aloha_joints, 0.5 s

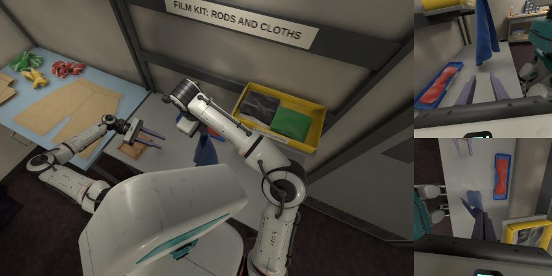R joints 138 -9 -96 67 124 -96 -7, 403 96 376, 25 -5 -97, 96 -15 25, 2. L joints 100 96 -118 98 -23 69 -101, 376 330 142, 21 -89 -41, -97 -23 0, 42. Torso joints 327. Base. Camera 79 -79 973, 44 22 -87, 44 -90 -1
[1.743, 1.675, -2.055, 1.703, -0.406, 1.207, -1.756, 0.33, 2.406, -0.151, -1.679, 1.166, 2.167, -1.675, -0.117, 0.01, 0.327, 0.000, 0.000, 0.000]

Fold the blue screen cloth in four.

[1.713, 1.659, -2.058, 1.814, -0.377, 1.121, -1.764, 0.33, 2.398, -0.100, -1.695, 1.205, 2.189, -1.614, 0.138, 0.00, 0.327, 0.000, 0.000, 0.000]
